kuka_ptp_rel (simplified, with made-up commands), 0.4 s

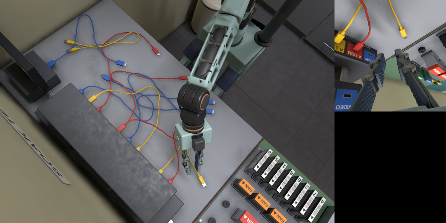R joints -7 32 14 73 20 51 -53, 651 292 940, 28 49 -83, -87 49 -1, 23. Torso joints 163. Base. Camera 851 229 1786, -31 -15 -94, -69 71 12

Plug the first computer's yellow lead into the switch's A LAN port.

PTP_REL {A1 -1.56, A2 5.96, A3 3.40, A4 -4.42, A5 -0.22, A6 1.44, A7 -6.32}
